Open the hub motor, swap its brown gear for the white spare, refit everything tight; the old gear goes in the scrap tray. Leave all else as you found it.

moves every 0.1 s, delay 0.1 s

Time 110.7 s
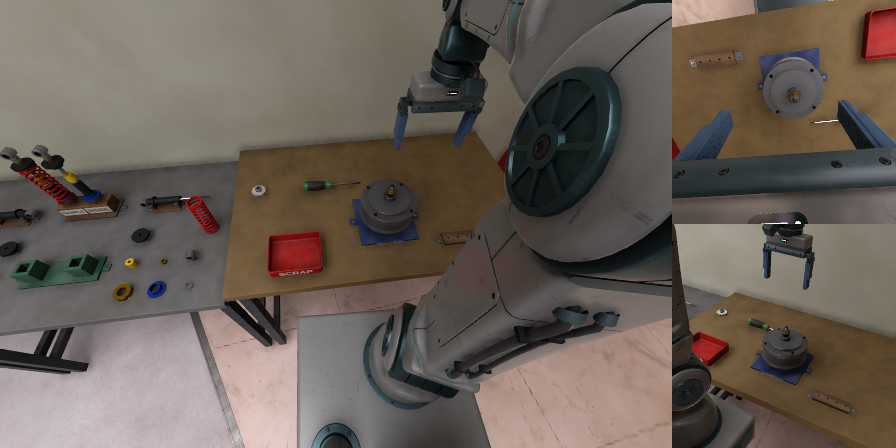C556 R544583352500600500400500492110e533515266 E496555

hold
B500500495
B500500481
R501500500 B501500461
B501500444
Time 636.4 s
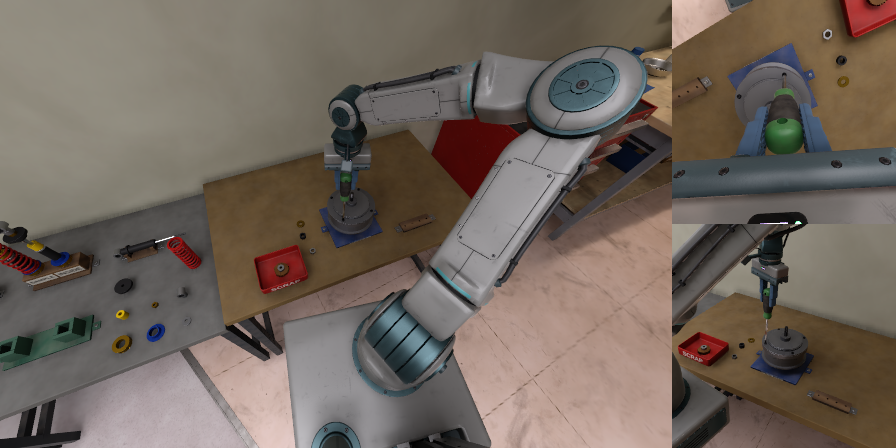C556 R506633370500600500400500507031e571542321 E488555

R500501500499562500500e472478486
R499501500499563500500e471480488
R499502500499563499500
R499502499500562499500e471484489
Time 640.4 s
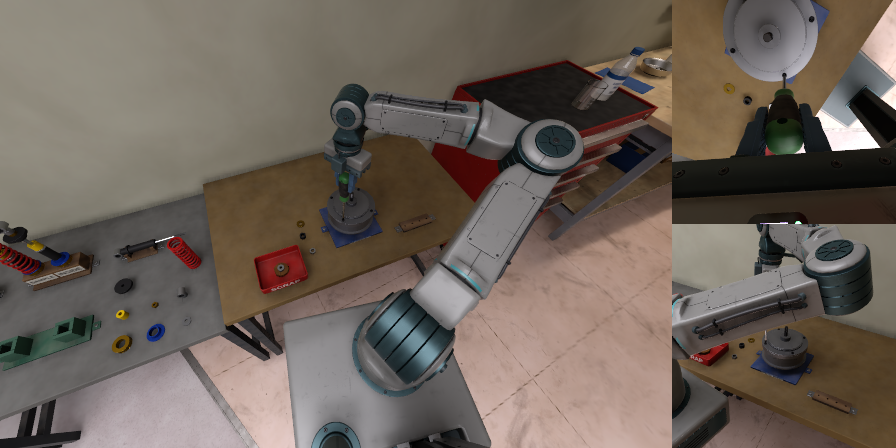C556 R506633370499600500573500432031e587575337 E488555

R500502500499563499500
R500501500499563499500e491471488
R500501500499564499500
R500501500499564499500e487471487
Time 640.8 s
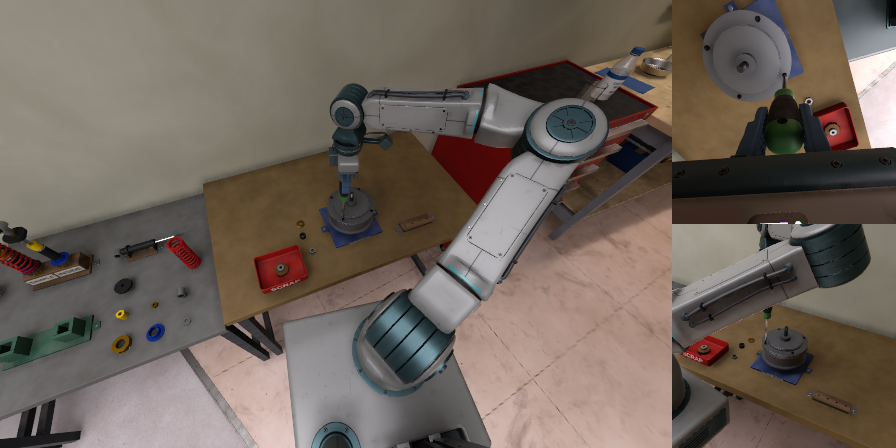C556 R506633370500600500493500400031e584563332 E488555

R500501499500563499500
R500501499500559499500e484472486
R500501500500539500500
hold
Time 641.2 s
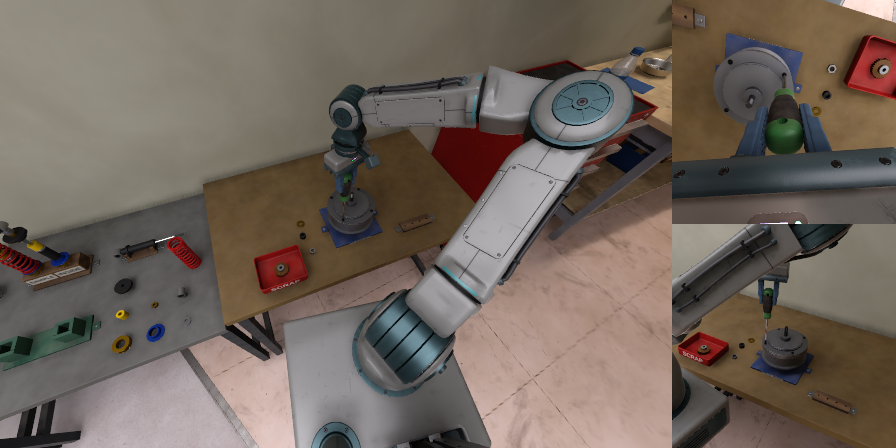C556 R506633370500600501419500441031e579551326 E488555

hold
R500501500500502500500
hold
hold
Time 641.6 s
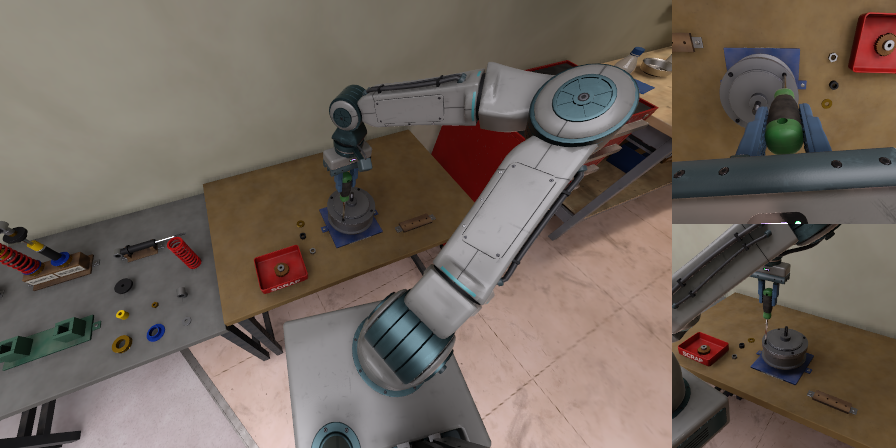C556 R506633370500600500412500453031e578549325 E488555

R500501500500515500500
R500501500499530500500
R499501500499537500500e486484492
R499501500500536500500
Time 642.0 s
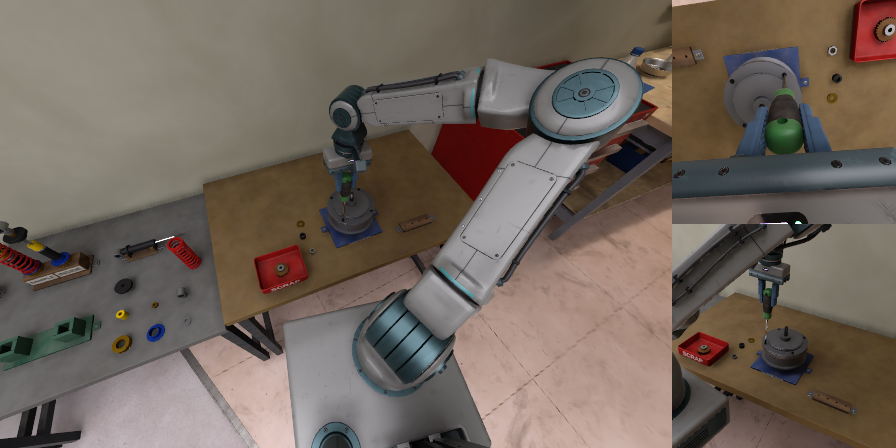C556 R506633370500600500404500471031e575546323 E488555

R500501500500524500500
R500501500500511500500
hold
hold
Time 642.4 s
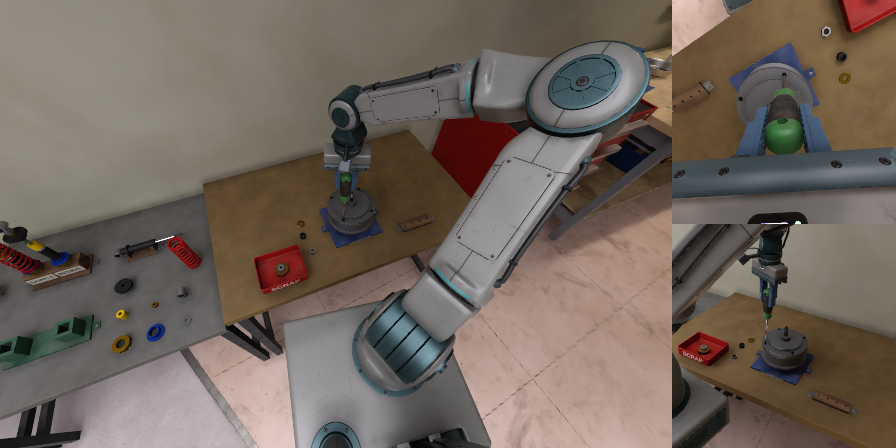C556 R506633370500600501400500502031e571542321 E488555

R499495501500500500506
R497488504500496500500
R490482514500485500500e500509512
R482483525500473500500e497519526
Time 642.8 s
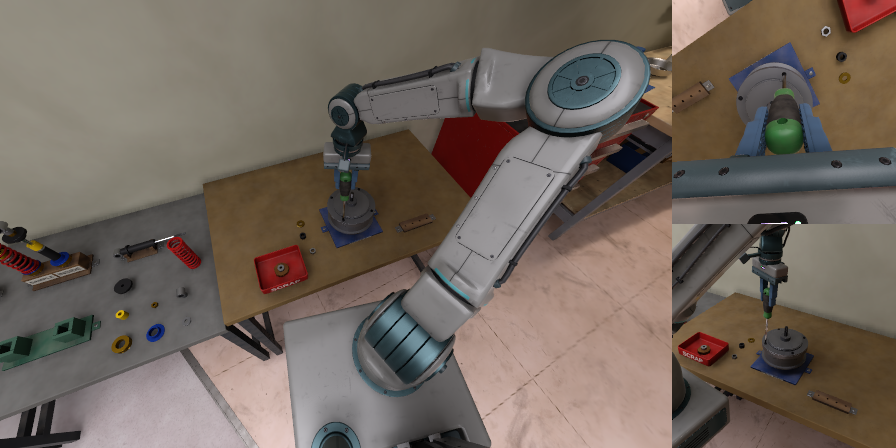C556 R505631370500600500400500501031e571542320 E488555

R474490536500464500500e490528539
R470495542499459500500e481532545
R468501543498457499500e472535548
R469507543497457497500e462537547
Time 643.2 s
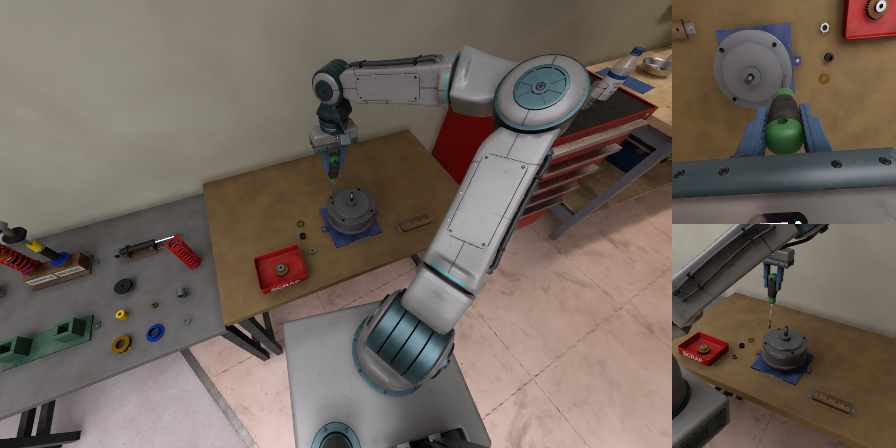C556 R496626383500600499411500455031e567552335 E488555

R470515542496457494500e454537543
R472520540495457492500e448537538
R475528537496457490500e447536531
R479535534498457490500e451533523
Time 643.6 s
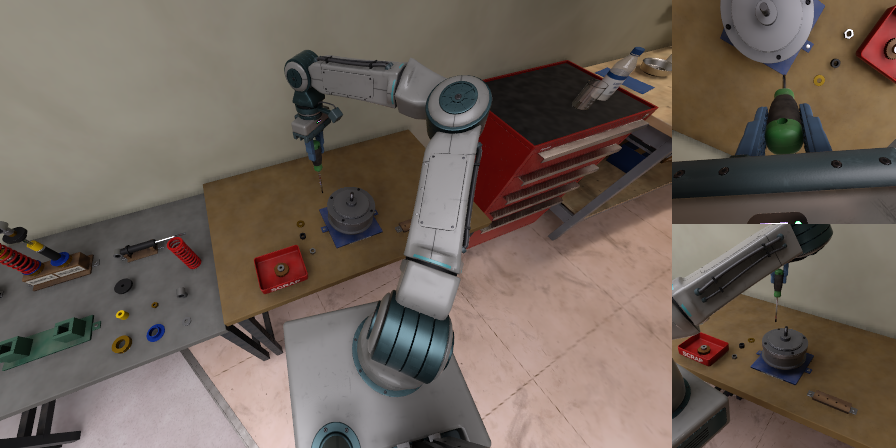C556 R483631401510599494453499412031e549568353 E488555

R484541528500458491500e463530516
R489543521501460492500e476526511
R494541513502464495500e490520508
R496536508501470498500e500515505
